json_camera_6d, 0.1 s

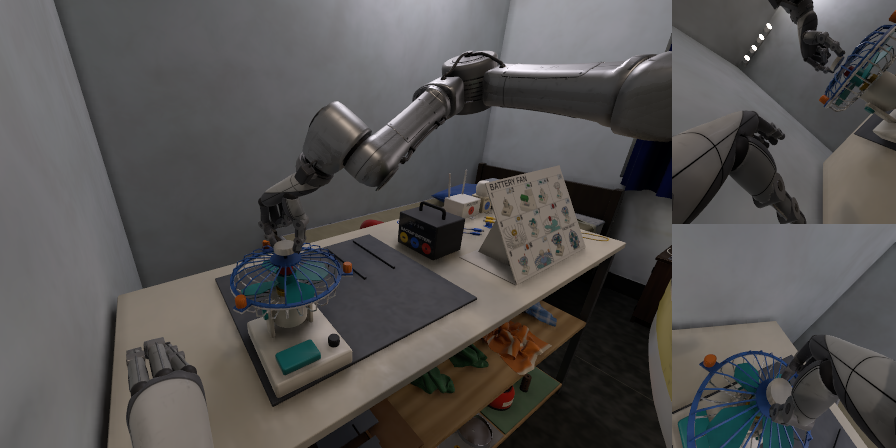R -99 37 583, 1 92 39, -88 -18 45, 23, tips 14 24 134, 16 77 135, 7 48 68, -11 47 60. L -212 221 380, -59 33 74, 25 94 -23, 104, tips 9 10 133, 25 -112 135, 7 -113 135, -11 -113 131. Base. Camera 507, -1 -92 -39
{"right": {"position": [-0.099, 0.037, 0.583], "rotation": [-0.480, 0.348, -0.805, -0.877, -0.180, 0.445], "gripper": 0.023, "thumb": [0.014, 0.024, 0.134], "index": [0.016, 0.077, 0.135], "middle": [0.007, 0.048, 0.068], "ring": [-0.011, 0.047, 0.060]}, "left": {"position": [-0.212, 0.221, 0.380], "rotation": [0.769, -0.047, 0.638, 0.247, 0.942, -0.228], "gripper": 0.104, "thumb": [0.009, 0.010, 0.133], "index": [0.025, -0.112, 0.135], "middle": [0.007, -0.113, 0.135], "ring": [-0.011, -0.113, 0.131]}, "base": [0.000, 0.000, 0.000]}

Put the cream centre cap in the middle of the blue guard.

{"right": {"position": [-0.099, 0.039, 0.583], "rotation": [-0.480, 0.347, -0.805, -0.877, -0.180, 0.445], "gripper": 0.007, "thumb": [0.014, 0.044, 0.129], "index": [0.019, 0.057, 0.130], "middle": [0.007, 0.048, 0.068], "ring": [-0.011, 0.046, 0.060]}, "left": {"position": [-0.212, 0.221, 0.380], "rotation": [0.769, -0.047, 0.638, 0.246, 0.942, -0.228], "gripper": 0.104, "thumb": [0.009, 0.010, 0.133], "index": [0.025, -0.112, 0.135], "middle": [0.007, -0.113, 0.135], "ring": [-0.011, -0.113, 0.131]}, "base": [0.000, 0.000, 0.000]}
